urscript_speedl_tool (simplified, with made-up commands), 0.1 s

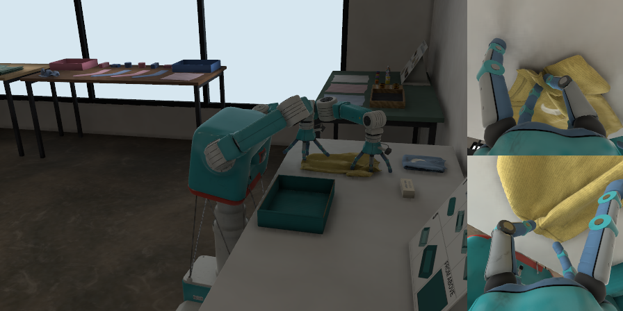R 282 734 1902, 0 100 -1, -31 -1 -95, 42, tips 0 -28 122, 94 0 110, 0 27 123, -93 0 111. L 537 765 1797, 0 100 1, -31 1 -95, 1, tips 0 5 123, 75 0 122, 0 -9 123, -75 0 122. Base. Camera 781, -1 35 94, 100 4 0

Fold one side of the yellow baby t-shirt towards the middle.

right: speedl(in_tool([-0.008, 0.025, 0.043, 0.00, 0.00, 0.00]), a=5)
right: rq_move(183)
right: set_thumb([0.000, 0.000, 0.000])
right: set_index([0.000, 0.000, 0.000])
right: set_middle([0.000, 0.000, 0.000])
right: set_ring([0.000, 0.000, 0.000])
left: speedl(in_tool([0.000, 0.000, 0.000, 0.00, 0.00, 0.00]), a=5)
left: rq_move(254)
left: set_thumb([0.000, 0.000, 0.000])
left: set_index([0.000, 0.000, 0.000])
left: set_middle([0.000, 0.000, 0.000])
left: set_ring([0.000, 0.000, 0.000])
set_base([0.000, 0.000, 0.00])
